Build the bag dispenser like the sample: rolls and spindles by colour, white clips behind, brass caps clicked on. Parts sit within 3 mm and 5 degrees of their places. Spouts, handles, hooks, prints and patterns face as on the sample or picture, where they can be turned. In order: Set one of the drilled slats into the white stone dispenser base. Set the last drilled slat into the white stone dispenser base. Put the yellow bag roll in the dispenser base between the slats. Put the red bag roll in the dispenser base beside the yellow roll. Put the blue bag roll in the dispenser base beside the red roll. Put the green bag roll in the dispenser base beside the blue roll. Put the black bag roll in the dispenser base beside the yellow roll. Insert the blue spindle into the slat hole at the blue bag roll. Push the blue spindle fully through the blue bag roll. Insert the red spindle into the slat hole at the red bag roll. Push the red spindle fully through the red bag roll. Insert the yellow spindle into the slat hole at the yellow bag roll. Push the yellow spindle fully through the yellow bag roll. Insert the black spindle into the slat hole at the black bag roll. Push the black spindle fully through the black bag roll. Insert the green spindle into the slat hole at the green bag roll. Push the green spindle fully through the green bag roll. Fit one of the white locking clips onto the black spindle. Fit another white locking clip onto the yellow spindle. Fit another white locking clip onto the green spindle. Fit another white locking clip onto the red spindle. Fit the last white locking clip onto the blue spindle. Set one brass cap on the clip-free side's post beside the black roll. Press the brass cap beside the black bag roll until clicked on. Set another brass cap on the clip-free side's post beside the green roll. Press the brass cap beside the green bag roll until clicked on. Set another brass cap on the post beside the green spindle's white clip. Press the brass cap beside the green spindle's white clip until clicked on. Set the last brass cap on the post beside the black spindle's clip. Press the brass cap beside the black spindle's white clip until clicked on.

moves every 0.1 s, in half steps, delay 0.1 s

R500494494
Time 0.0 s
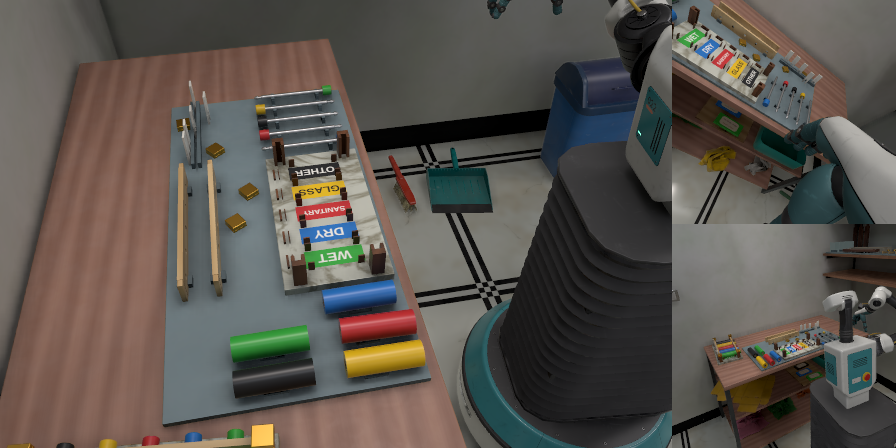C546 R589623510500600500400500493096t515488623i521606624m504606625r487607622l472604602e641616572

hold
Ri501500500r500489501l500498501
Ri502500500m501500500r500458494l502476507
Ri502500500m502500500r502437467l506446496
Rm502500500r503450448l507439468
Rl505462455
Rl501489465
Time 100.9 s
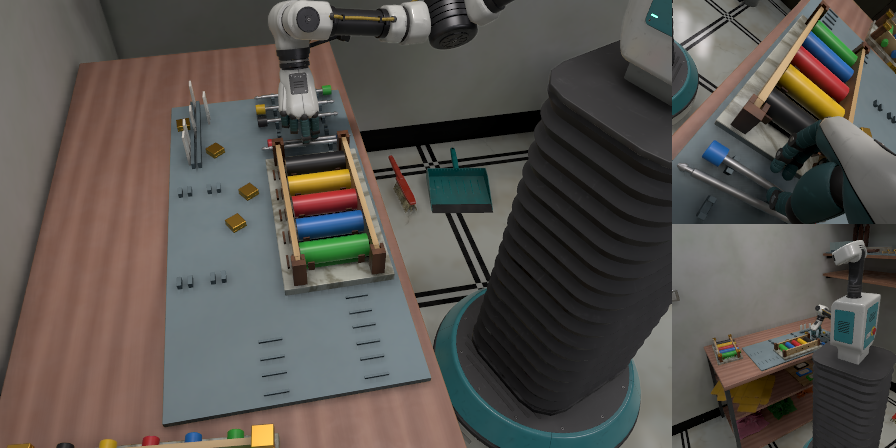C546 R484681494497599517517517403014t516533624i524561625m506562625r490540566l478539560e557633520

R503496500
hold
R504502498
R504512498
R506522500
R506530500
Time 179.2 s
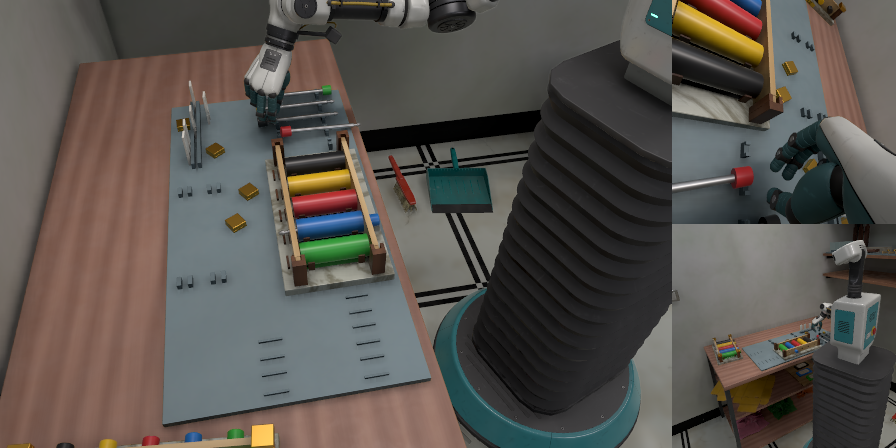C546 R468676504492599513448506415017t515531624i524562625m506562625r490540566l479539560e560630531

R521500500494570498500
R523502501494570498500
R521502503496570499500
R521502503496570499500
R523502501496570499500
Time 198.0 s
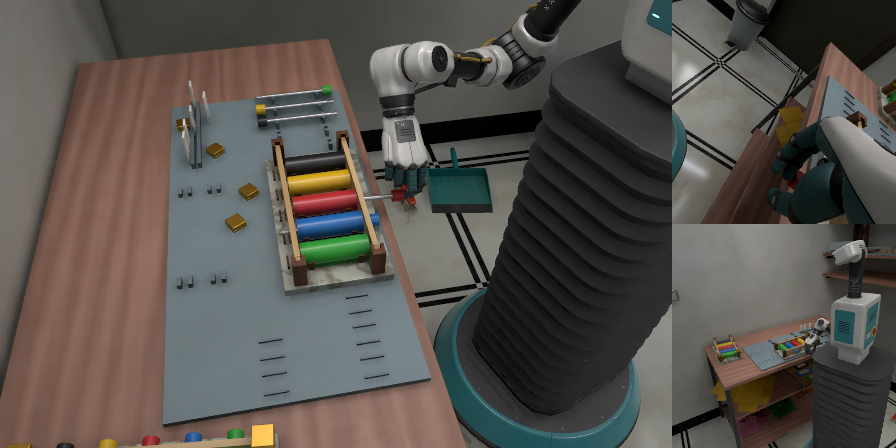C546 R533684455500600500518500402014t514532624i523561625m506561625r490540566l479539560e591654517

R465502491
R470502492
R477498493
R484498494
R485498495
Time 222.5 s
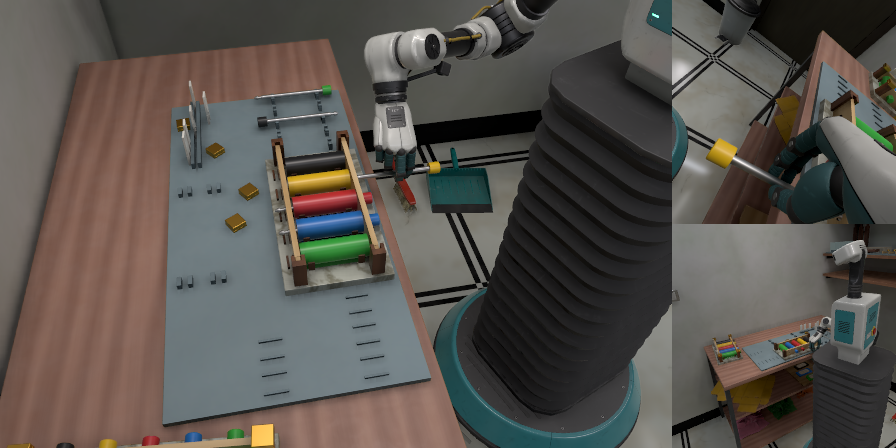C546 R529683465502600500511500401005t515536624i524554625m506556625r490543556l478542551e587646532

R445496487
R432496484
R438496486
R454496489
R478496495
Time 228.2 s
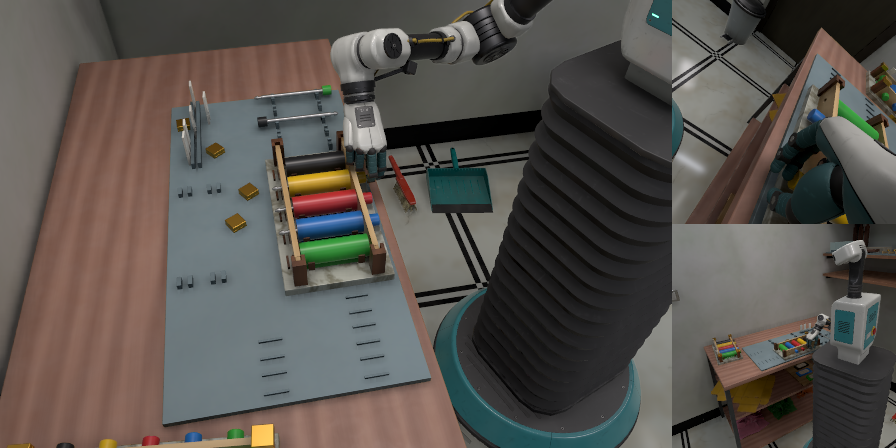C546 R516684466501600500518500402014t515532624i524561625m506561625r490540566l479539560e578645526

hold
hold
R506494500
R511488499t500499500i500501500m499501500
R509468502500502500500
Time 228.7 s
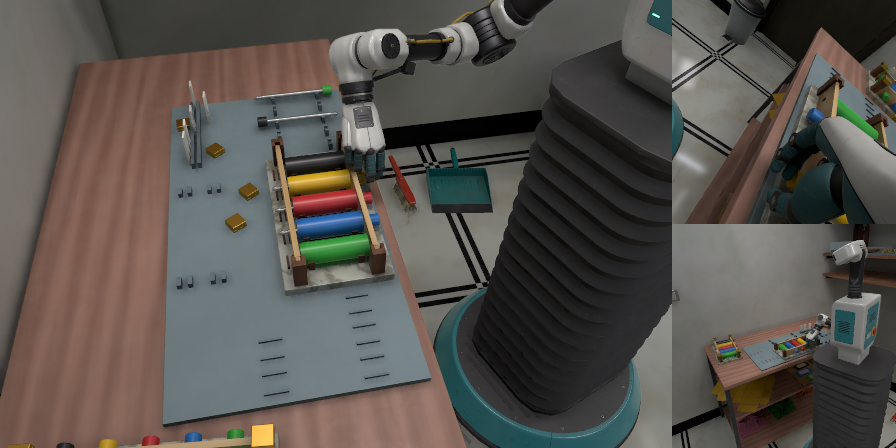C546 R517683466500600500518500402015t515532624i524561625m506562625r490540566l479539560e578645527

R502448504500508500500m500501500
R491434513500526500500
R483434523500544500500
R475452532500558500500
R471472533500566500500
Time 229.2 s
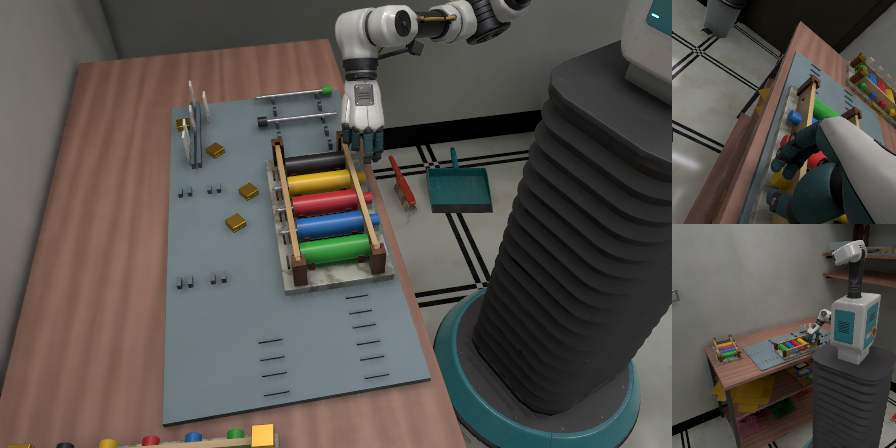C546 R515671470500600500496500400016t515531624i524562625m506563625r490540566l479539560e576634542

R470490535500570500500
R469498536500570500500
R469502536500570500500
R469502536500572500500
R469502536502572501500
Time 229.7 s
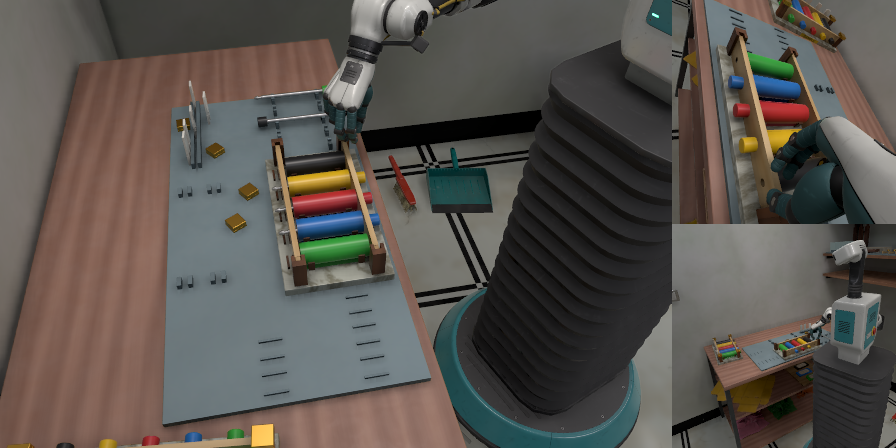C546 R507670480501600500440501420016t515531624i524562625m506563625r490540566l479539560e581626552

R469504536502572501500
R469504536502572501500
R469504536500572500500
R467504538500572500500
R467504538502572501500
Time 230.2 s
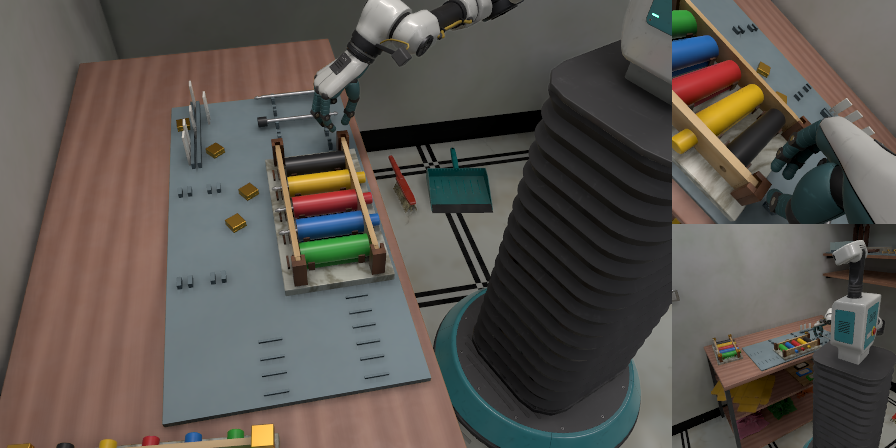C546 R499671490500600499405500470016t515531624i524562625m506563625r490540566l479539560e585636545

R469504536503572500500
R470504535501572498500
R469504536501572498500
R469504536503572500500
R469504536503572500500
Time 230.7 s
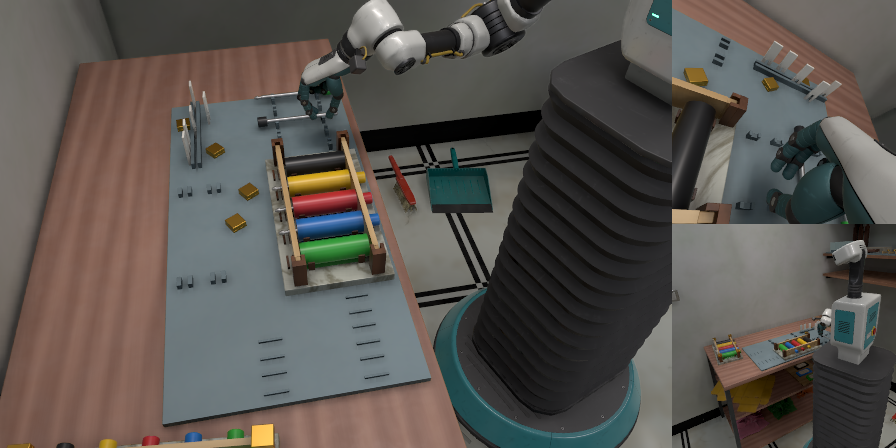C546 R490672500500600499405500531016t515531624i524562625m506563625r490540566l479539560e582646527

R469504536501572498500
R469504536501572498500
R469502536501572498500
R470502535500572500500
R470502535500570500500
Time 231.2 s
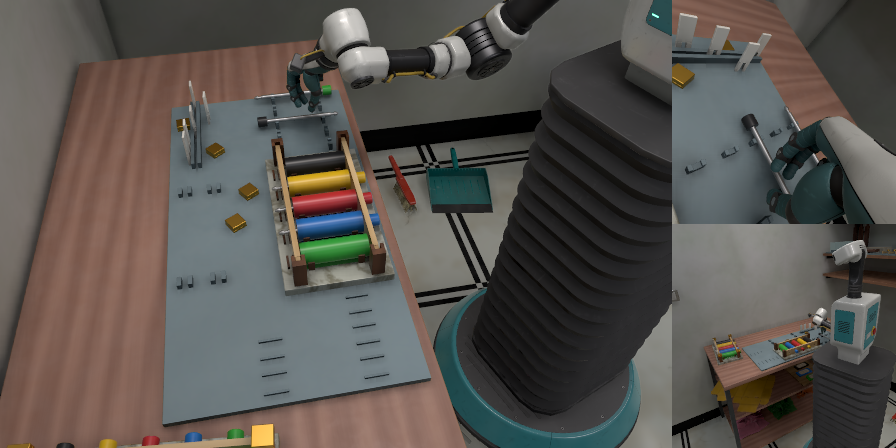C546 R481673510500600500446500584016t515531624i524562625m506563625r490540566l479539560e570646512

R471510533500566500500
R477518530503556500500
R486530520503538500500
R494532510502520501500
R500522503500508500500
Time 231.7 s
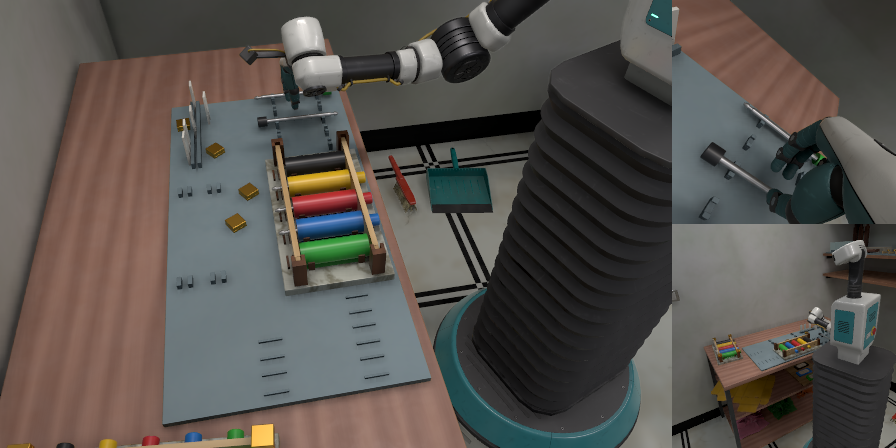C546 R476679517500600501484499599016t515531624i524562625m506563625r490540566l479539560e560641503

R504506501500502500500
hold
hold
hold
R500506500500498500500
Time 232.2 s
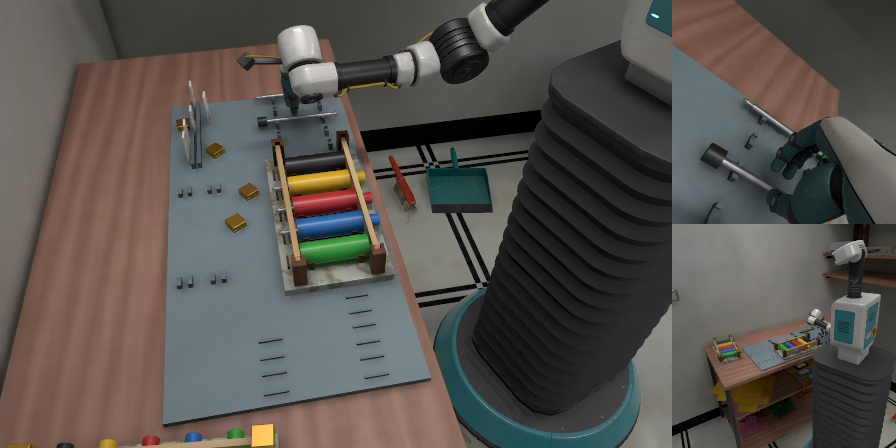C546 R476681517500600500485500599016t515531624i524562625m506563625r490540566l479539560e560641503

R500516503499496502500
R499528504499496502500
R499532504
R502526501500498500500
R501516498
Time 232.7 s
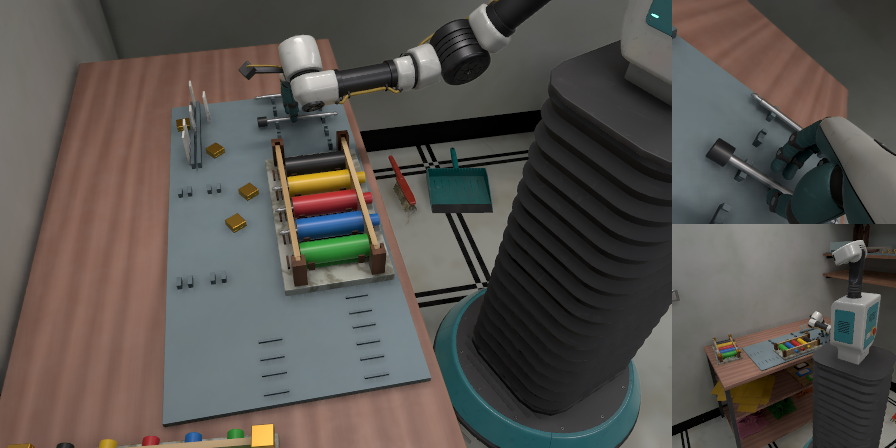C546 R475688518500600500483500599016t515531624i524562625m506563625r490540566l479539560e560641502

hold
R503498500
hold
Rt500504500i500495500m500496500
hold
Ri500495500m500495500
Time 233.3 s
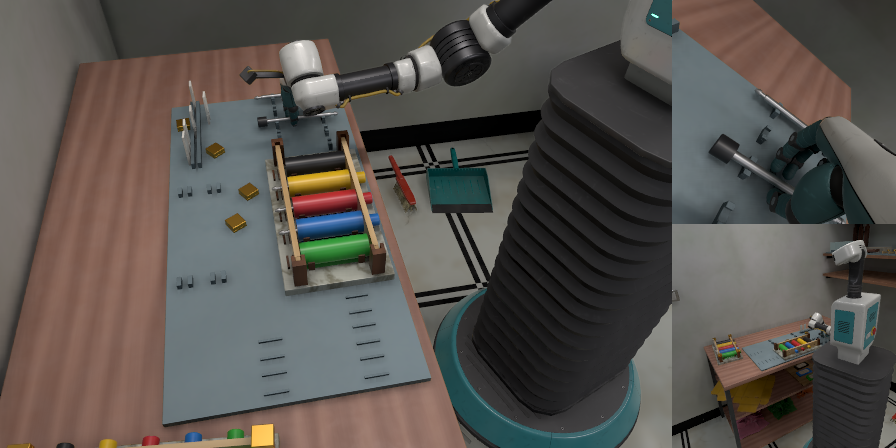C546 R475689518500600500483500598011t515534624i524559625m506560625r490540566l479539560e560641502

Rt500503500i500495500m500495500
Rt500504500i500495500m500495500
Rt500499500i499500500m500498500
Rt501506498i499497498m500498498l500500499
Rt501512496i498495498m500496498r500500497l500500497
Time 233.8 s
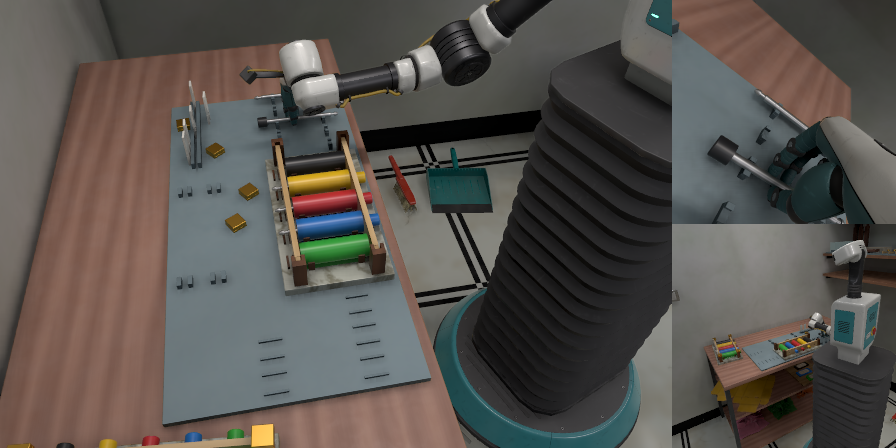C546 R475689518500600500483500598007t515534624i524556626m506556625r490540566l479539560e560641502

Rt502517494i498492497m500494497
Rr500500497l501500497
Rm499493496r500500497l501501498
Rt501514495i499491497l501500498
Rr500500497l500500498
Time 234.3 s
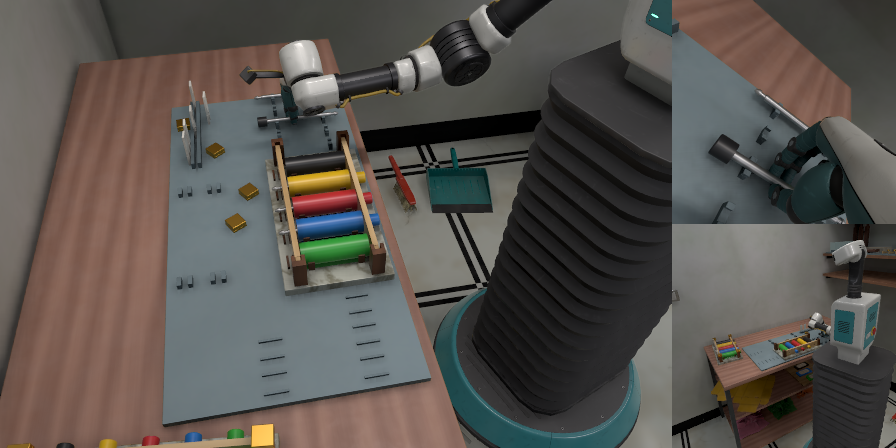C546 R475689518500600500483500598005t515536624i523556625m506556625r490540561l479540556e560641502

hold
Ri498492497r500501497l500500498
hold
Rm500493497r500501498l500501498
hold
Rr499501499
hold
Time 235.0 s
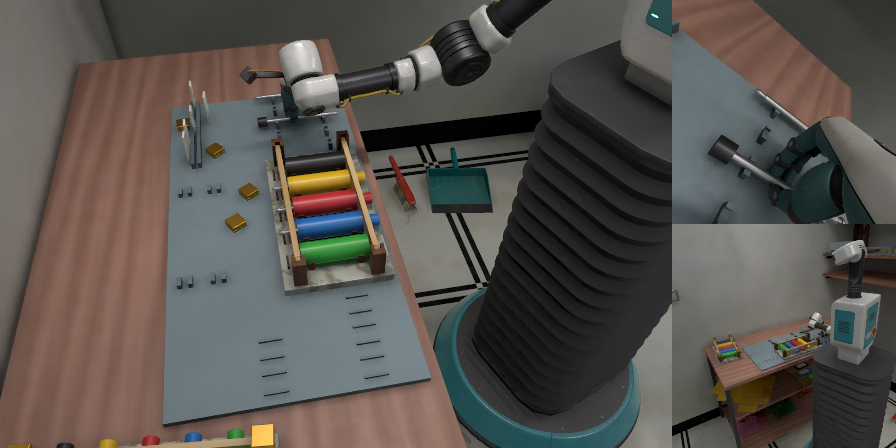C546 R475689518500600500483500599005t515536624i524555626m507556625r490542556l478541551e560641502

Rr499501499l500501499
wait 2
R503492500
R503488500
R503484500
R504480498
R504474498
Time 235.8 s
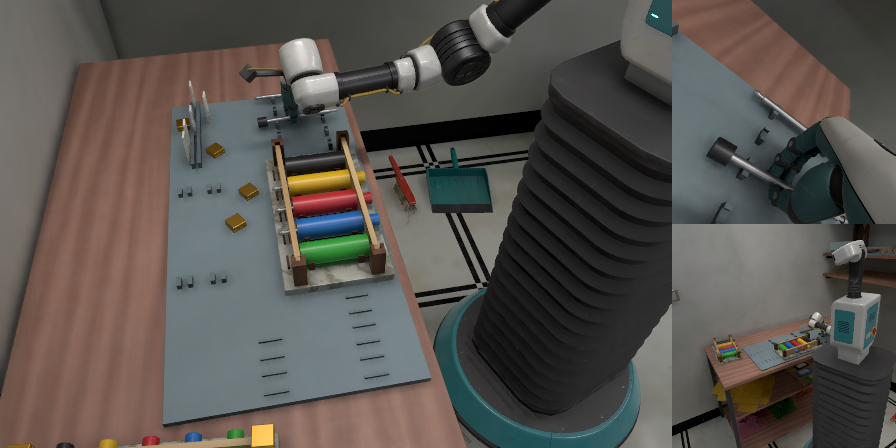C546 R475687518500600500483500598005t515536624i524555626m507556625r490542556l478542551e560641503

R503470500
R503476500
hold
hold
hold
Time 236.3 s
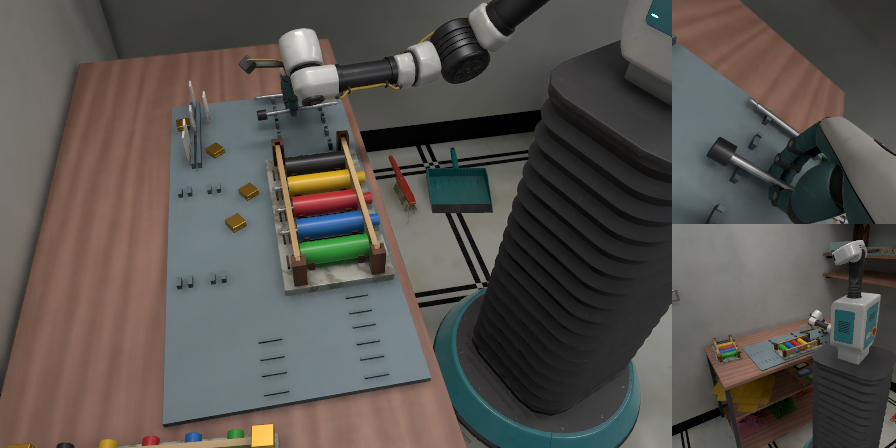C546 R475683518500600500483500598005t515536624i524555626m507556625r490542556l478542551e560641504

R501472498
R501446496500496500500
R502428491502486501500
R503432487500478500500
R504448483500470500500
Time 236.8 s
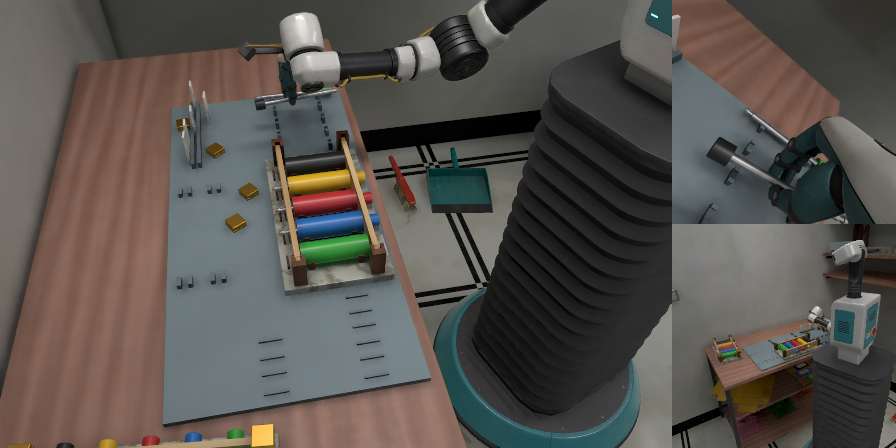C546 R475672517500600500475500597005t515536624i524555626m507556625r490542556l478542551e560640506

R504466480500464500500
R505484478500460500500
R504492477500458500500
R505496478500458500500
R505496478500460500500
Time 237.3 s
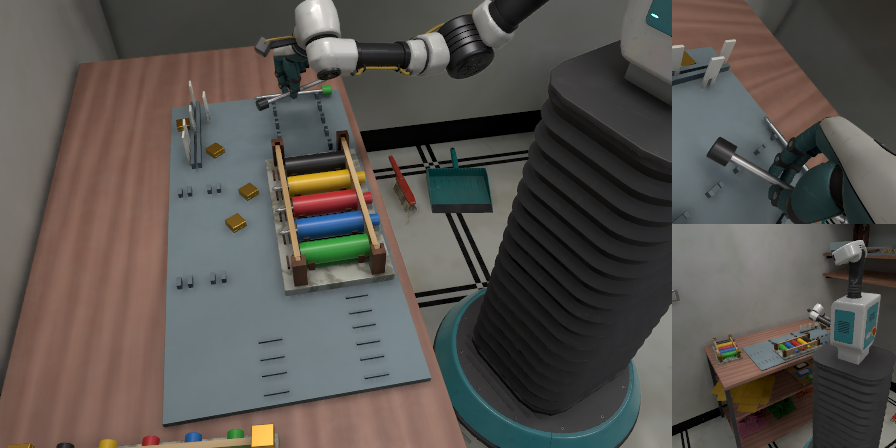C546 R476668511500600500444500583005t515536624i524555626m507556625r490542556l478542551e565643511

R505496478499460502500
R505496478499460502500
R507496480500460500500
R507496480500460500500
R508498478500460500500
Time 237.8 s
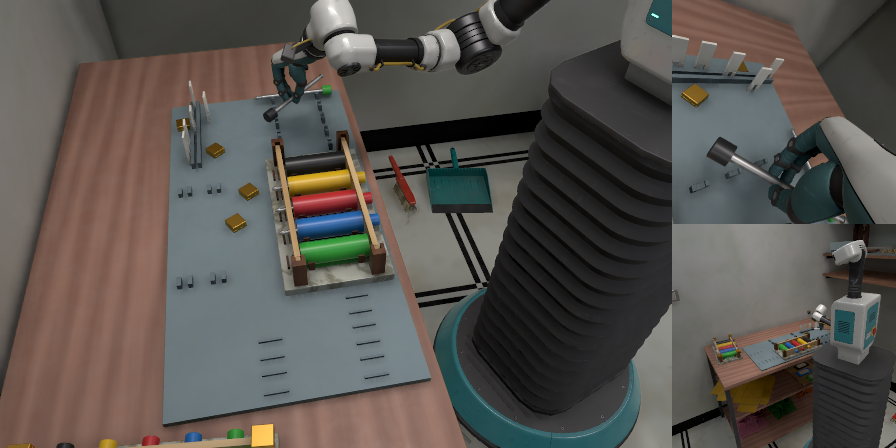C546 R477668506500600500417500555005t515536624i524555626m507556625r490542556l478542551e570644517

R510496479500460500500
R508496481500460500500
R508496481499460502500
R510498482499460502500
R511496481500458500500
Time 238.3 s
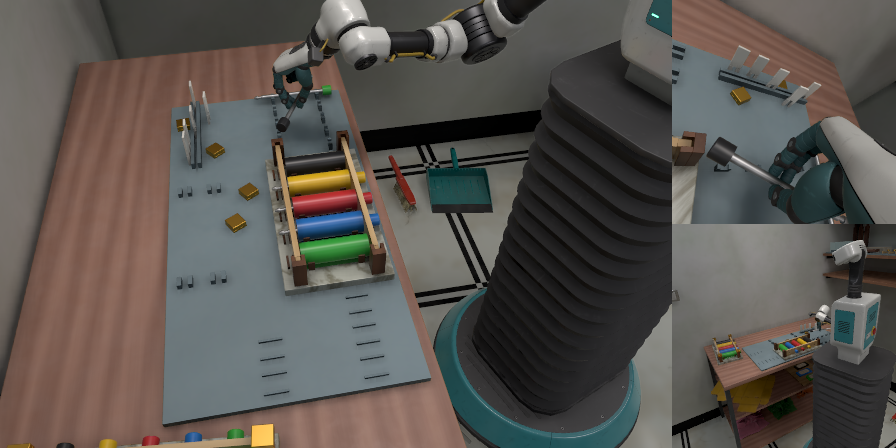C546 R478669502500600500404500526005t515536624i524555626m507556625r490542556l478542551e574643526

R513496482500460500500
R513496482500460500500
R514496480500460500500
R514496480500460500500
R516496482500460500500
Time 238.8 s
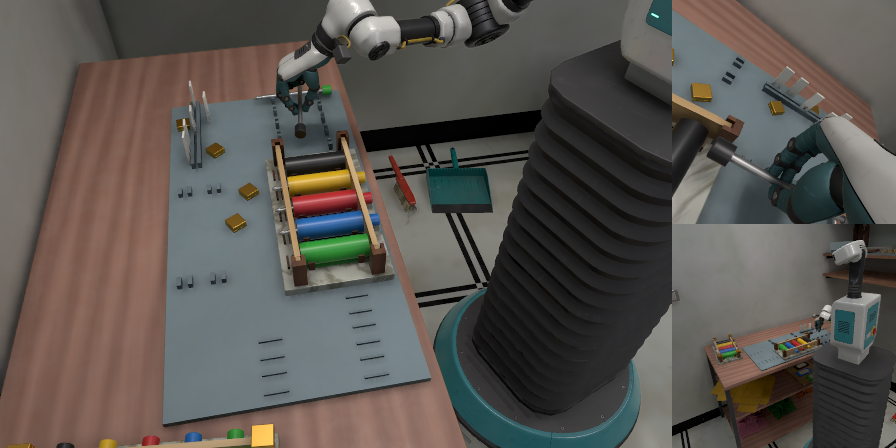C546 R481668497500600501400500491005t515536624i524555626m507556625r490542556l478542551e576639535

R516498485500460500500
R516498485500458500500
R516498485498460499500
R517496483498460499500
R520496483499460502500
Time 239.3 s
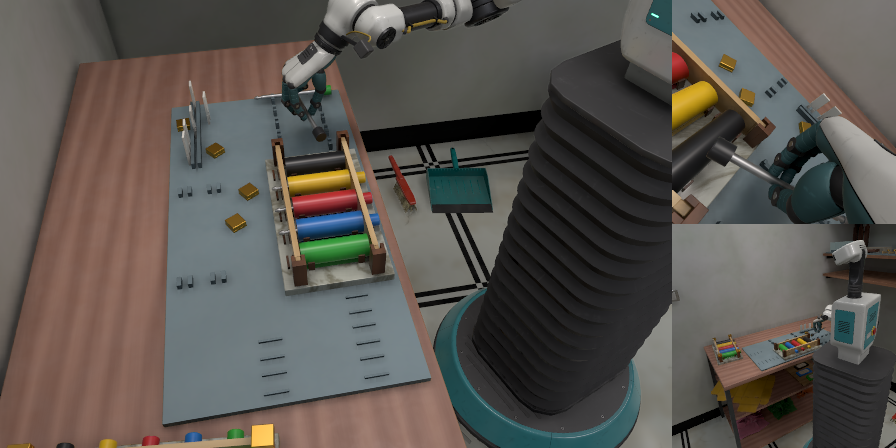C546 R486669493500600501411500454005t515536624i524555626m507556625r490542556l478542551e576632544

R520496483499460502500
R520498486500460500500
R519496484500460500500
R521498484500460500500
R521498484500460500500
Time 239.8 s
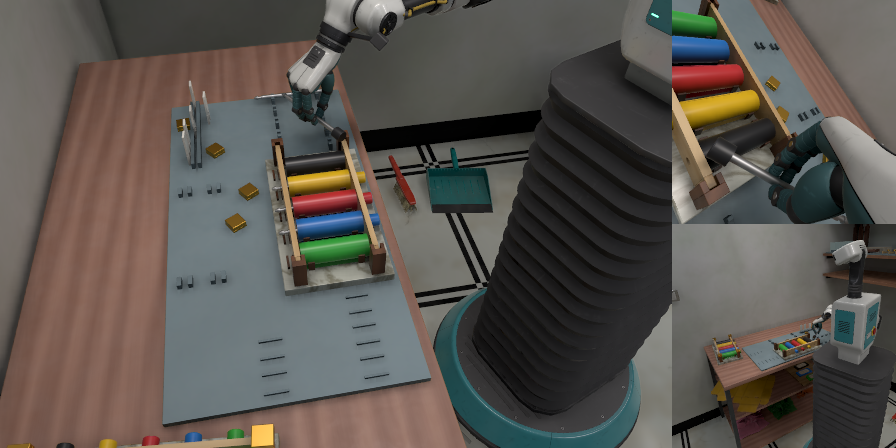C546 R490669490499600500430499428005t515536624i524555626m507556625r490542556l478542551e575625549

R523496485500460500500
R524496484500460500500
R526496485501458498500
R526498485501458498500
R524496484498460499500
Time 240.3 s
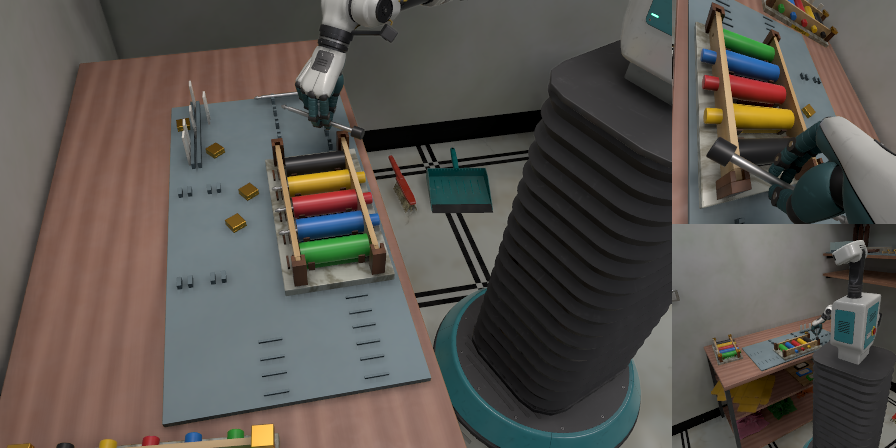C546 R496669486499600501460500408005t515536624i524555626m507556625r490542556l478542551e572623550

R528498482498460499500
R528496482500460500500
R530498484500460500500
R530498484500460500500t502514495i499493497r500501500
R530498484500460500500
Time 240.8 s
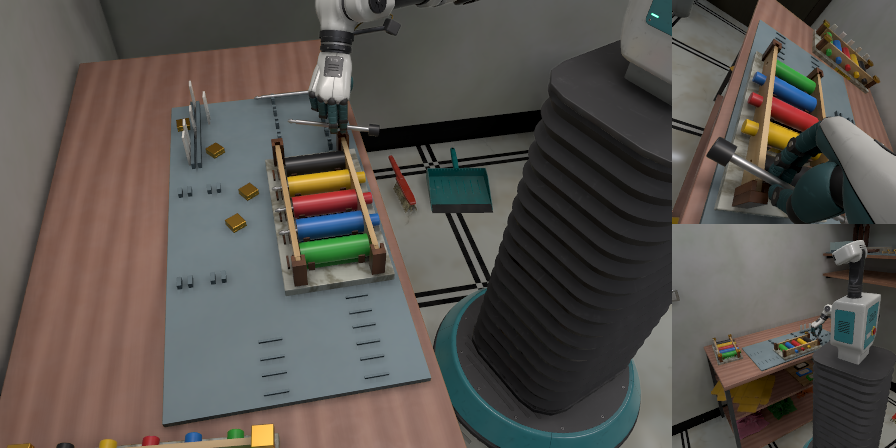C546 R503669482499600500497500400005t515536624i524555625m507556625r490543556l478542551e571625547

R529496485501462498500
R525496487501470498500
R519496490500478500500
R512496492500488500500
hold
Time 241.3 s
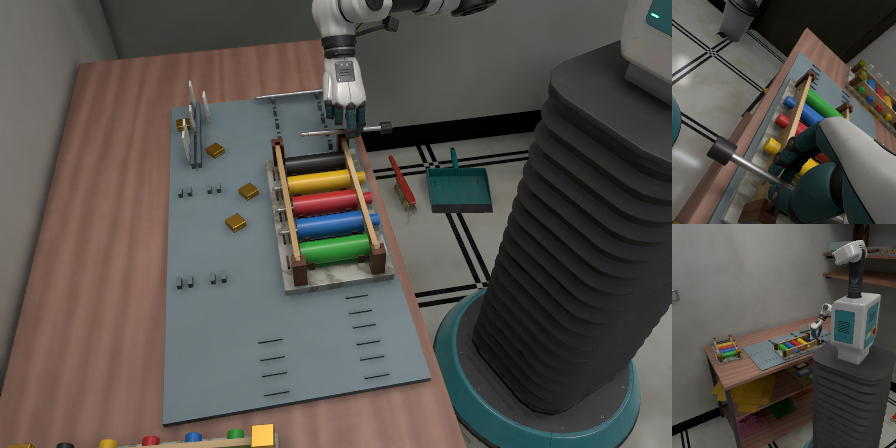C546 R508669480499600500518500402005t515536624i524555625m507556625r490543556l478542551e569628543

hold
hold
hold
R501498498
hold
R501498498
R501498498
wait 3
R516498485
R533500473500502497500
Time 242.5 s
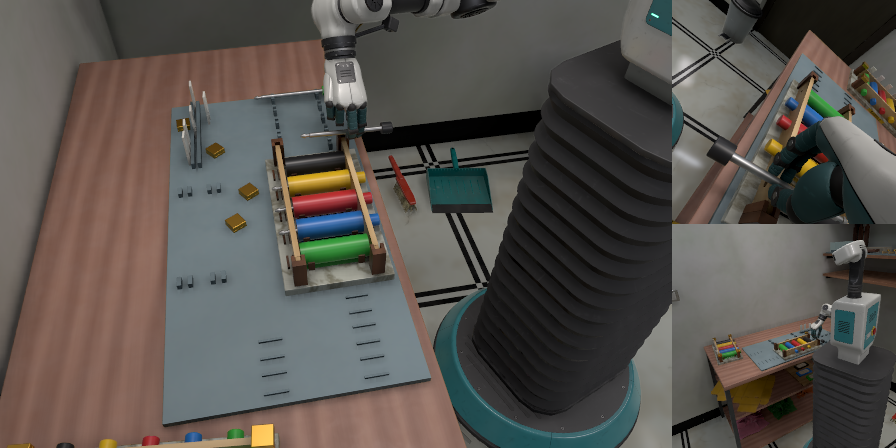C546 R508669479499600500517500402005t515536624i524555625m507556625r490543556l478542551e570629542

R565504482501504496500
R588506502501504496500
R601510518
R597516520
R573532513
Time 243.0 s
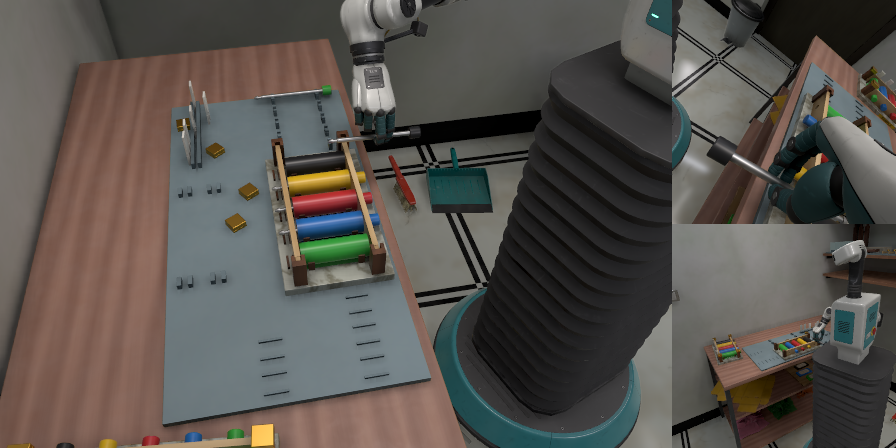C546 R526672479501600501515500401005t515536624i524555625m507556625r490543556l478542551e576613559

R544548507
R520552501
R506544500
R501526498
R500510497
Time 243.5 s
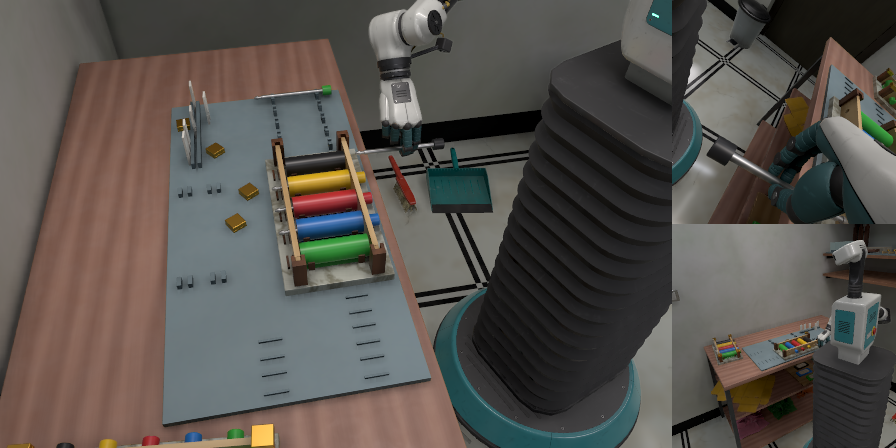C546 R535683481502600500515500401005t515536624i524555625m507556625r490543556l478542551e584620558

hold
hold
hold
R490498497501500498500
R481498494501500496500
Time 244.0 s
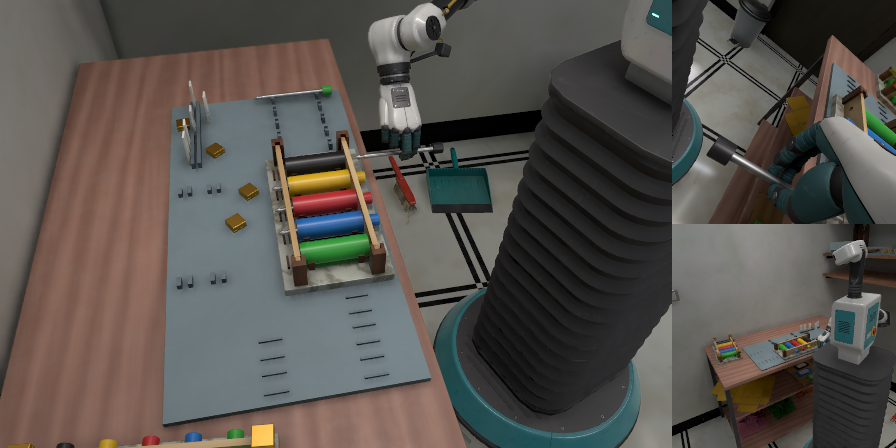C546 R534684481502600500515500401005t515536624i524555625m507556625r490543556l478542551e584622557

R480496493
R485496493
R491498495
hold
hold
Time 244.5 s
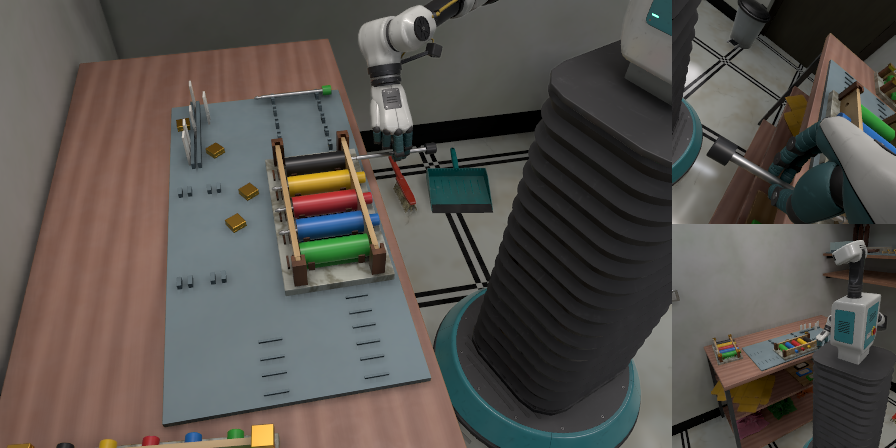C546 R531684480504600500515500401005t515536624i524555625m507556625r490543556l478542551e583627553

hold
R495496496
R490496497
R484498494
R480498493
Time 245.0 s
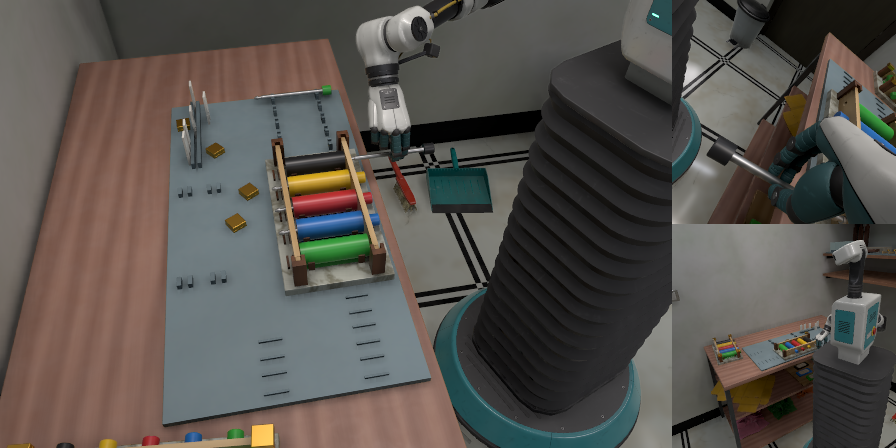C546 R529684480504600500515500401005t515536624i524555625m507556625r490543556l478542551e583628551

R472498492
R462496492
R445496487
R434496485502500501500t503514495i498494498m498492496
R439496485
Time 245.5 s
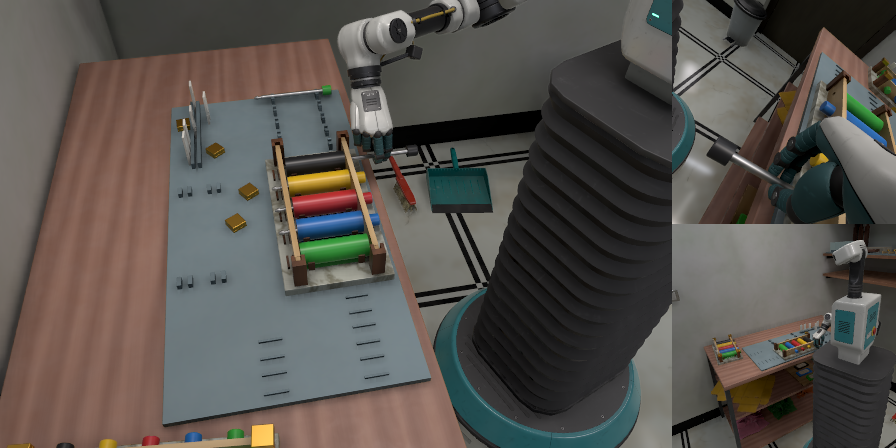C546 R516684477504600501515500401005t515536624i524556625m506556625r490543556l478542551e578636540

R455496488
R477496493t502514496i499493498m500493497
hold
hold
hold
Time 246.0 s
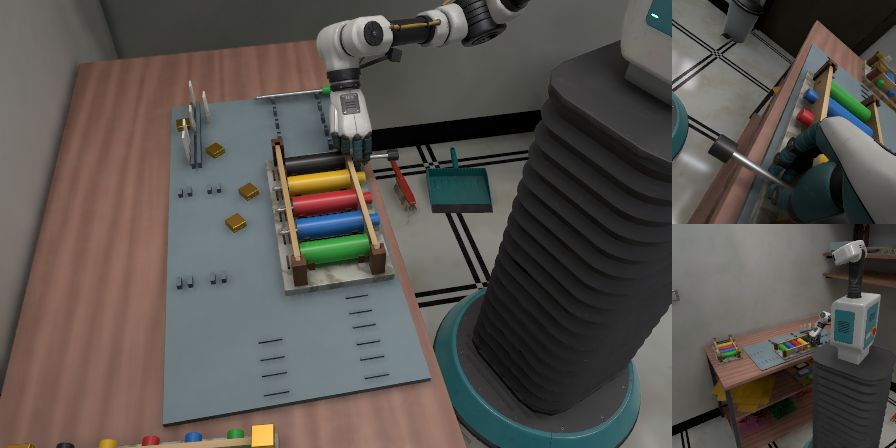C546 R511683476503600501515500401005t516536624i525556626m506556625r490543556l478542551e574639533

hold
R503498500t501507498i499496499m500496499
Rt500500499i499500500m500499500
Rt500498500i500502500m500502500
R501498498t500496500i500504500m500504500
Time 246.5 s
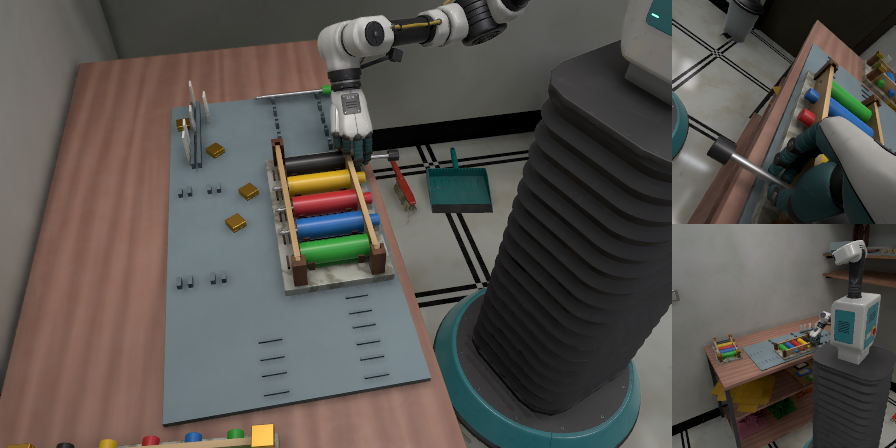C546 R511684476503600501515500401008t515534624i524557626m506557626r490543556l478542551e574639534

Ri500504500
Ri500503500m500503500
Rt500501500i500503499r500498503l500499503
R506486500t500501500r500497504
R513466503i500501500r500498507l501498506
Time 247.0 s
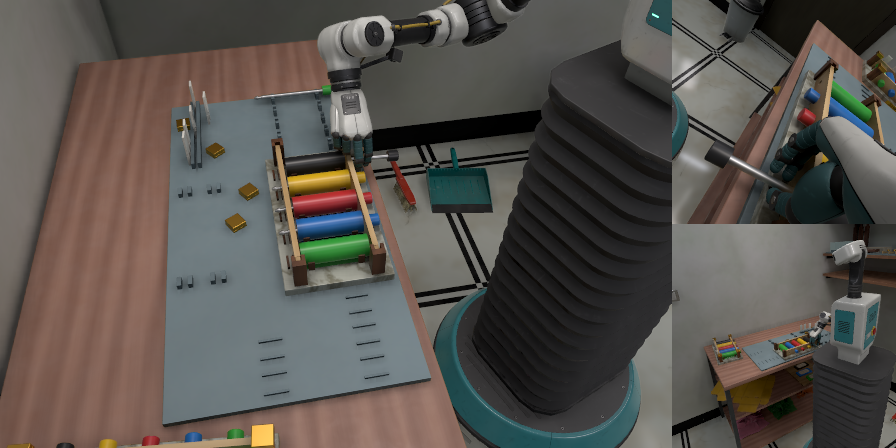C546 R512683476503600501515500401014t515532624i524562625m506561626r490541559l478541553e574639534

R532452512
R557450520499498502500i499499500r500500504l500500503
R574458524497496503500l500500502
R571474522r500500502
R561490518499498502500
